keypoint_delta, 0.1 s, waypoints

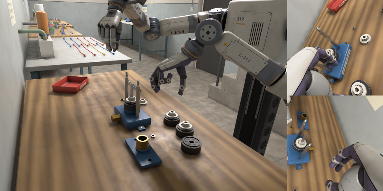R -109 141 828, 0 100 -1, -25 -1 -97, 25, tips 15 27 124, 23 67 125, 6 67 126, -10 40 66, -22 39 60. L 92 250 666, 0 100 0, 94 0 -35, 64, tips 15 -7 125, 24 -86 125, 6 -86 126, -10 -41 63, -22 -40 57. Base. Camera 1136, 1 38 92, 100 -3 0

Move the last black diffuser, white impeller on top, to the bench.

R500500500498499496500499504t500500499i500499499m500500500r500500500l500500500 L478449503497500503506500499t500500500i500500500m500500500r500500502l500500501 B500500500
